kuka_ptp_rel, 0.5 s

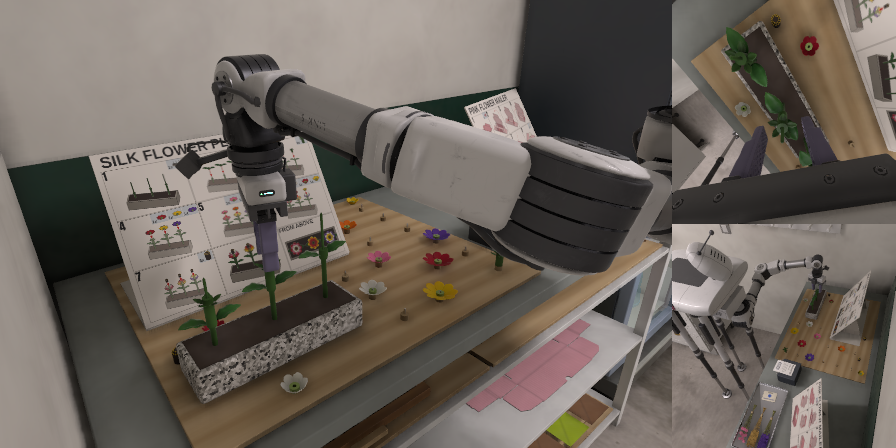R joints -98 102 80 86 78 100 117, 569 444 169, 0 0 -100, 96 -30 0, 44. Torso joints 615. Base. Camera 73 671 443, 75 -52 -40, -58 -81 -4

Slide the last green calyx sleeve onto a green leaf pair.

PTP_REL {A1 -0.81, A2 3.79, A3 -4.96, A4 3.33, A5 -5.42, A6 4.14, A7 -2.43}
